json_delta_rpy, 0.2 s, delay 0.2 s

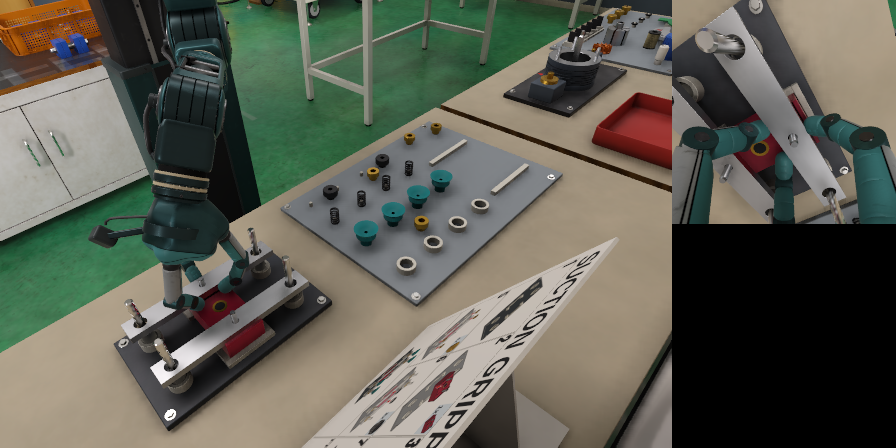R 394 -229 908, -5 -1 -100, -52 86 2, 36, tips 0 -24 150, 27 16 152, -20 12 150. Base. Camera 818 -337 1350, -59 48 -66, 67 74 -6

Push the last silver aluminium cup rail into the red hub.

{"arm": {"position": {"x": -0.2, "y": 0.5, "z": 0.1}, "grip": 0.40, "thumb": {"thumb_x": 0.0, "thumb_y": -2.6, "thumb_z": 0.3}, "middle": {"middle_x": -3.1, "middle_y": 2.1, "middle_z": 0.1}}}
